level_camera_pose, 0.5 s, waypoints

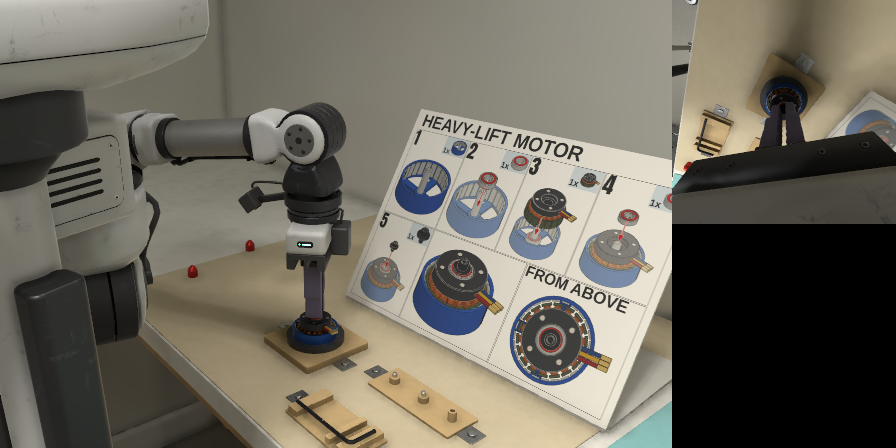R -27 410 788, 0 100 0, 15 0 99, 7. Base. Camera 1332, 0 36 93, 100 0 0
R493603447500600500515500599007 B500500500

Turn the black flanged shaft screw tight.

R493603447501600500598499521000
